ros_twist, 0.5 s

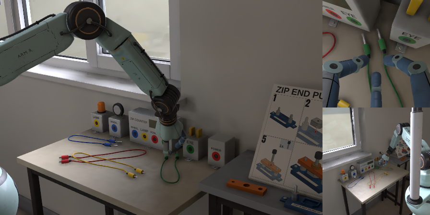R 616 -131 67, 41 32 -85, 0 -93 -36, 28, tips 0 -22 147, 19 11 147, -19 11 147. Base. Camera -389 -1087 653, 68 67 -30, 70 -72 -3

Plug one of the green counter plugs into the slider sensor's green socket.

twist: {linear: {x: 0.038, y: 0.007, z: -0.038}, angular: {x: 0.15, y: 0.06, z: -0.31}}
gripper: {position: 0.028}
thumb: {thumb_x: 0.000, thumb_y: 0.000, thumb_z: 0.000}
index: {index_x: 0.000, index_y: 0.000, index_z: 0.000}
middle: {middle_x: 0.000, middle_y: 0.000, middle_z: 0.000}
cmd_vel: {linear: {x: 0.000, y: 0.000}, angular: {z: 0.000}}
